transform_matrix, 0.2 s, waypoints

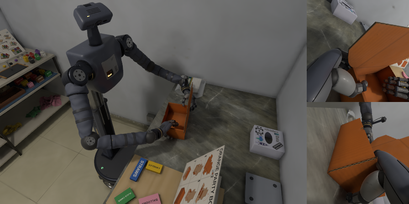R 536 -19 931, 51 42 -75, -17 90 39, 71, tips 14 4 124, 21 90 126, 4 89 126, -13 90 121, -27 92 108. L 558 188 985, -5 -97 -26, -99 1 14, 38, tips 19 -25 124, 21 -77 125, 4 -79 125, -13 -79 122, -27 -78 110. Base. Camera 794 -743 1875, -35 66 -67, 89 45 -3
right matrix: -0.845 -0.165 0.508 0.536 0.075 0.905 0.419 -0.019 -0.529 0.392 -0.752 0.931; gripper: 0.071; thumb: 0.014 0.004 0.124; index: 0.021 0.090 0.126; middle: 0.004 0.089 0.126; ring: -0.013 0.090 0.121; little: -0.027 0.092 0.108
left matrix: 0.127 -0.991 -0.047 0.558 -0.262 0.012 -0.965 0.188 0.957 0.135 -0.258 0.985; gripper: 0.038; thumb: 0.019 -0.025 0.124; index: 0.021 -0.077 0.125; middle: 0.004 -0.079 0.125; ring: -0.013 -0.079 0.122; little: -0.027 -0.078 0.110
base: 0.000 0.000 0.000

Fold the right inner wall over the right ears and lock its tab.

right matrix: -0.827 -0.185 0.532 0.538 0.077 0.899 0.432 -0.019 -0.558 0.398 -0.729 0.915; gripper: 0.063; thumb: 0.015 0.008 0.124; index: 0.021 0.087 0.126; middle: 0.004 0.084 0.126; ring: -0.013 0.084 0.121; little: -0.027 0.086 0.109
left matrix: 0.128 -0.990 -0.051 0.559 -0.261 0.016 -0.965 0.186 0.957 0.137 -0.257 0.983; gripper: 0.040; thumb: 0.016 -0.019 0.124; index: 0.021 -0.075 0.125; middle: 0.004 -0.077 0.125; ring: -0.013 -0.078 0.121; little: -0.027 -0.079 0.109
